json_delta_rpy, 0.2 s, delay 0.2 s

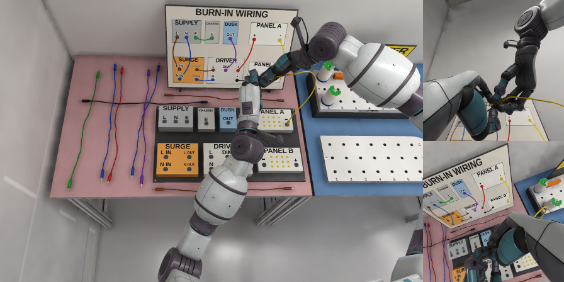R 756 -208 319, -11 77 -62, 48 -51 -71, 0, tips 21 48 153, 34 70 154, 9 68 154. L 767 -188 303, 76 -50 -41, -55 -18 -81, 5, tips 25 -39 134, 27 -74 135, 9 -56 79. Base. Camera 216 198 1201, 38 -18 -91, -28 -96 7

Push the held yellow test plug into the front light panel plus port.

{"left": {"grip": 0.10, "thumb": {"thumb_x": 0.3, "thumb_y": -4.3, "thumb_z": -2.5}, "index": {"index_x": 1.0, "index_y": 2.4, "index_z": 0.1}, "middle": {"middle_x": 0.0, "middle_y": -1.2, "middle_z": 3.6}}}
